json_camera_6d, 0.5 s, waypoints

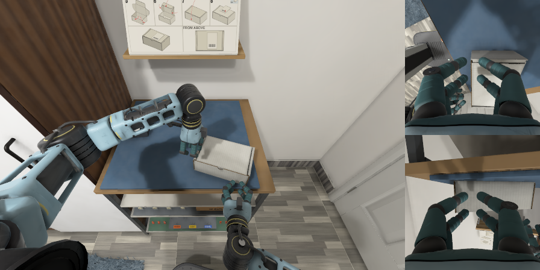R 122 190 612, 16 -45 88, -99 -12 12, 14, tips 18 -15 131, 19 15 131, -19 15 131, -19 -15 131. L -34 55 624, -1 69 73, 33 -69 65, 19, tips 19 18 130, 19 -17 129, -19 -16 129, -19 17 129. Base. Head 14 48. Camera 647, 0 -67 -74
{"right": {"position": [0.122, 0.190, 0.612], "rotation": [-0.057, 0.887, 0.459, -0.985, -0.124, 0.118], "gripper": 0.014, "thumb": [0.018, -0.015, 0.131], "index": [0.019, 0.015, 0.131], "middle": [-0.019, 0.015, 0.131], "ring": [-0.019, -0.015, 0.131]}, "left": {"position": [-0.034, 0.055, 0.624], "rotation": [-0.943, -0.247, 0.223, 0.333, -0.685, 0.648], "gripper": 0.019, "thumb": [0.019, 0.018, 0.130], "index": [0.019, -0.017, 0.129], "middle": [-0.019, -0.016, 0.129], "ring": [-0.019, 0.017, 0.129]}, "base": [0.000, 0.000, 0.000], "head": [0.243, 0.837]}

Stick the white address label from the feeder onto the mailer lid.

{"right": {"position": [0.122, 0.191, 0.612], "rotation": [-0.057, 0.886, 0.460, -0.985, -0.125, 0.119], "gripper": 0.015, "thumb": [0.018, -0.015, 0.131], "index": [0.019, 0.015, 0.131], "middle": [-0.019, 0.015, 0.131], "ring": [-0.019, -0.014, 0.131]}, "left": {"position": [-0.188, 0.039, 0.664], "rotation": [-0.989, -0.148, -0.003, 0.147, -0.986, 0.082], "gripper": 0.028, "thumb": [0.019, 0.022, 0.131], "index": [0.019, -0.022, 0.131], "middle": [-0.019, -0.022, 0.131], "ring": [-0.019, 0.023, 0.131]}, "base": [0.000, 0.000, 0.000], "head": [0.253, 0.837]}
